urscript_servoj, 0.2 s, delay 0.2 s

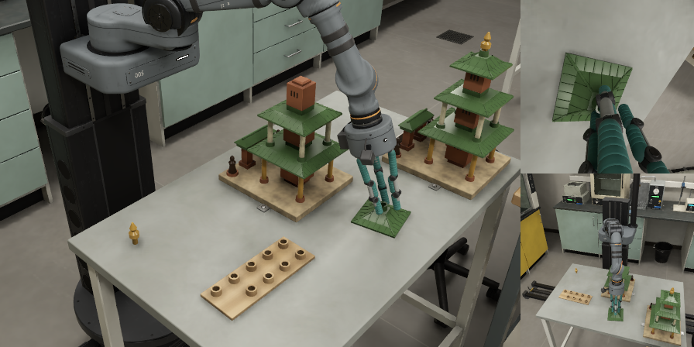R joints -18 -2 63 86 -16 14 -133, 704 210 44, 33 7 -94, 28 94 17, 30. Torso joints 828. Camera 1225 -765 856, -56 60 -57, 73 68 0
servoj([-0.3057, -0.0388, 1.1039, 1.4971, -0.2832, 0.2364, -2.3284])
rq_move(195)
set_torso([0.828])

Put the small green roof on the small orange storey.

servoj([-0.2961, -0.0495, 1.1080, 1.4997, -0.2611, 0.2218, -2.3389])
rq_move(215)
